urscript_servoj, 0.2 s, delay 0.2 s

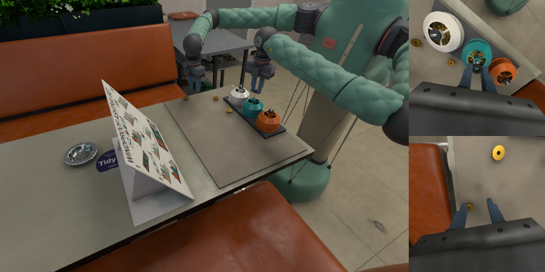R joints 81 58 -82 107 86 -92 42, 752 -331 834, -1 0 -100, -12 99 0, 44. L joints 85 24 -81 118 88 -98 108, 596 -73 895, 0 0 -100, -24 97 0, 20. Torso joints 641. Base. Camera 1242 450 1351, -43 -60 -68, -82 57 1
servoj([1.4125, 1.0058, -1.4261, 1.8667, 1.4932, -1.6080, 0.7336]) # right
rq_move(152) # right
servoj([1.4795, 0.4134, -1.4189, 2.0550, 1.5406, -1.7125, 1.8773]) # left
rq_move(208) # left
set_torso([0.641])
set_base([0.000, 0.000, 0.0000])

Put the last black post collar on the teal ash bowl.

servoj([1.4005, 0.9971, -1.4248, 1.7689, 1.4723, -1.5833, 0.5049]) # right
rq_move(254) # left
set_base([0.000, 0.000, 0.0001])
